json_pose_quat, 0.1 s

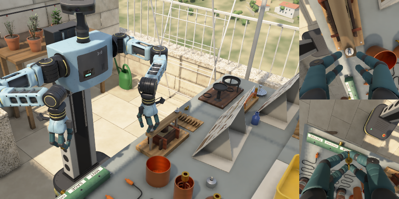R 371 -403 240, 0 0 -100, -41 91 0, 0, tips 19 -7 130, 19 6 130, -19 6 130, -19 -7 130. L 500 -25 178, 1 2 -100, 97 -26 1, 32, tips 18 24 131, 19 -24 131, -19 -23 131, -19 24 131. Base. Camera 1180 -890 1008, -52 67 -53, 78 63 3
{"right": {"position": [0.371, -0.403, 0.240], "rotation": [0.000, 0.208, -0.978, 0.000], "gripper": 0.000, "thumb": [0.019, -0.007, 0.130], "index": [0.019, 0.006, 0.130], "middle": [-0.019, 0.006, 0.130], "ring": [-0.019, -0.007, 0.130]}, "left": {"position": [0.500, -0.025, 0.178], "rotation": [0.003, -0.794, -0.608, -0.010], "gripper": 0.032, "thumb": [0.018, 0.024, 0.131], "index": [0.019, -0.024, 0.131], "middle": [-0.019, -0.023, 0.131], "ring": [-0.019, 0.024, 0.131]}, "base": [0.000, 0.000, 0.000]}

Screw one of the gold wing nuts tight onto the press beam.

{"right": {"position": [0.371, -0.403, 0.241], "thumb": [0.019, 0.017, 0.115], "index": [0.019, -0.033, 0.097], "middle": [-0.019, -0.034, 0.094], "ring": [-0.019, 0.032, 0.097]}, "left": {"position": [0.492, 0.031, 0.206], "rotation": [-0.063, -0.787, -0.612, -0.043], "gripper": 0.031, "index": [0.019, -0.025, 0.131], "ring": [-0.019, 0.023, 0.131]}}
